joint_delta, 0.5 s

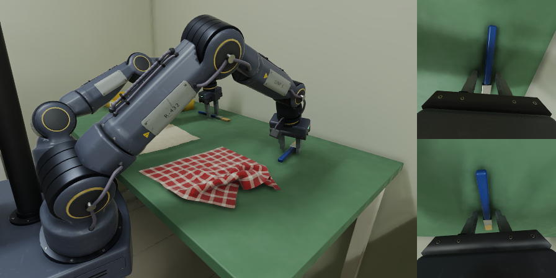R joints -5 46 -5 66 -9 41 -17, 694 -182 22, 45 17 -88, -35 94 0, 42. L joints 5 63 9 28 -30 78 -80, 718 290 18, 19 3 -98, 96 17 20, 42. Torso joints 413. Base. Camera 21 -658 340, 54 76 -36, 82 -57 3

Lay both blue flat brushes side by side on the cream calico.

R504502502509501484498500 L499504499494500503504500
